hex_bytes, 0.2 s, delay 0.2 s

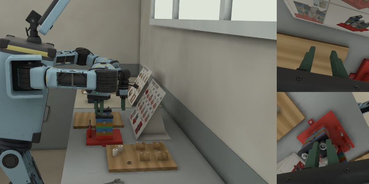R -192 480 1668, 1 100 0, -96 1 27, 16. L -82 548 2024, 1 100 0, 14 0 -99, 35. Base. Camera 648, 1 22 98, 100 -3 0

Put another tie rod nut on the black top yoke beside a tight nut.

7FB7FE80E7E8804D14EA0800800800800800800AD6800800800
